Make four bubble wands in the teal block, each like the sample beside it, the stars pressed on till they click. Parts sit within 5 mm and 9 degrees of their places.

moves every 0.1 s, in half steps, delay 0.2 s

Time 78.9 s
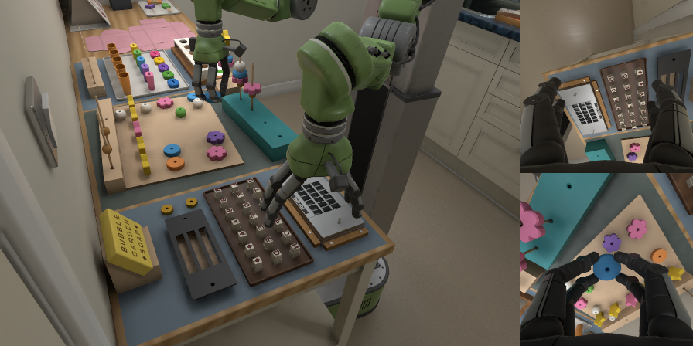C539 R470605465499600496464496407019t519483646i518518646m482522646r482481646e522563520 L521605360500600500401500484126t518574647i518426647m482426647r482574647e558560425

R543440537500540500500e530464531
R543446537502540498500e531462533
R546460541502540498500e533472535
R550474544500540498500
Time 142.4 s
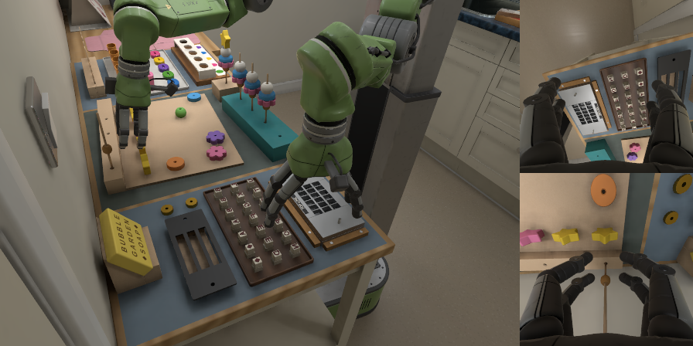C539 R426613421478597491537499407036t518474646i518526646m482527646r482474646e491548484 L521605360500600500401500484126t518574647i518426647m482426647r482574647e558559425

R479500495t500503500i500496500m500496500r500504500
Rt500504499i500495499m500495499r500505499
Rt500501500i500498500m500498500r500501500
R502496502
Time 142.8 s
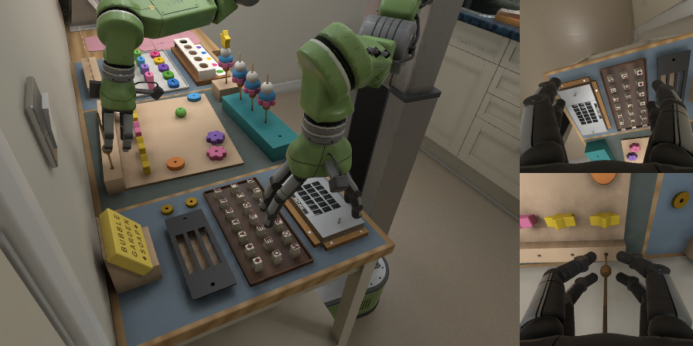C539 R419613418477597491537500407027t519479647i518522647m482522647r482479647e486544480 L521605360500600500401500484126t518574647i518426647m482426647r482574647e558559425

Rt500499500
Rt500503500i500497500m500497500r500503500
R499500504t500506500i500494500m500495500r500505500
R497500504m500495500r500505500
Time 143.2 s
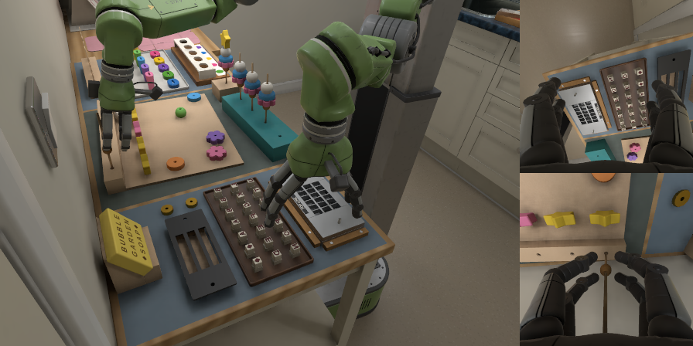C539 R419613418477597491537500407024t519480647i518520647m482520647r482480647e486544480 L521605360500600500401500484126t518574647i518426647m482426647r482574647e558559425

Rt500506500i500494500m500495500r500505500
Rt500506500i500494500m500495500r500505500
Rt500506500i500494500m500495500r500505500
Rt500506500i500494500m500495500r500505500
